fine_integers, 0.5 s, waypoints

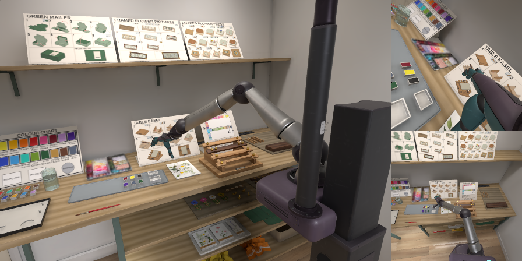R 706 374 127, 21 11 -97, 86 45 24, 96, tips 16 -37 106, 21 130 107, 4 130 108, -13 131 105, -31 125 84. Base. Camera -432 641 580, 89 -37 -27, -40 -92 -4
70600,37375,12733,15531,25667,3029,9600,1552,-3652,10648,2112,12979,10698,393,13038,10811,-1268,13062,10481,-3057,12477,8373,0,0,0

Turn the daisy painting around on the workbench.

69675,30912,10332,7023,30352,1562,9600,1537,-3587,10666,2100,12957,10704,369,13018,10778,-1251,13035,10504,-3033,12502,8363,-2,-4,-1
